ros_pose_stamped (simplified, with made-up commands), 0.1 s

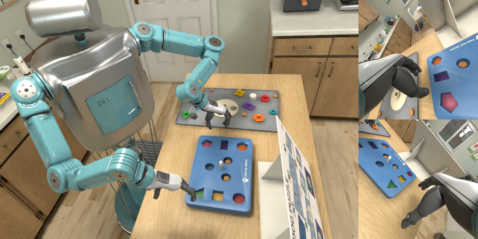R 542 -74 163, 0 0 -100, 70 71 0, 96, tips 15 -12 123, 21 106 124, 4 106 125. L 405 285 116, 0 0 -100, -53 -85 0, 48, tips 15 -16 125, 23 -81 126, 7 -78 125. Base. Camera 931 -263 883, -60 41 -68, 66 74 -14
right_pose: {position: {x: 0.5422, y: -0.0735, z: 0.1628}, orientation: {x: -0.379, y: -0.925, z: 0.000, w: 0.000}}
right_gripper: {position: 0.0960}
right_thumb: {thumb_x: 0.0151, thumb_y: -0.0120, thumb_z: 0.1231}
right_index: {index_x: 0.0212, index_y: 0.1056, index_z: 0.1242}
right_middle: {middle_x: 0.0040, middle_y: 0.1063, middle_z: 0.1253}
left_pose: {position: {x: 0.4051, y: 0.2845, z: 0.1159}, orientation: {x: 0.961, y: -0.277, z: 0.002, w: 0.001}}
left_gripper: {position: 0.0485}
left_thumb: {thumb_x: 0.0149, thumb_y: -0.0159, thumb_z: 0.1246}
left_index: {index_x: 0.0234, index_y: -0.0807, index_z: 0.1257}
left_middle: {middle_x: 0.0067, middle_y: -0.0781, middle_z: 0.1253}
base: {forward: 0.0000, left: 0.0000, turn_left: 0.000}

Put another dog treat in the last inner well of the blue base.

right_pose: {position: {x: 0.5421, y: -0.0737, z: 0.1620}, orientation: {x: -0.379, y: -0.925, z: 0.001, w: 0.000}}
right_thumb: {thumb_x: 0.0150, thumb_y: -0.0120, thumb_z: 0.1231}
left_pose: {position: {x: 0.3664, y: 0.3162, z: 0.1029}, orientation: {x: 0.974, y: -0.226, z: 0.002, w: 0.000}}
left_gripper: {position: 0.0345}
left_thumb: {thumb_x: 0.0149, thumb_y: -0.0229, thumb_z: 0.1246}
left_index: {index_x: 0.0234, index_y: -0.0707, index_z: 0.1257}
left_middle: {middle_x: 0.0067, middle_y: -0.0731, middle_z: 0.1253}
base: {forward: -0.0001, left: 0.0001, turn_left: 0.000}
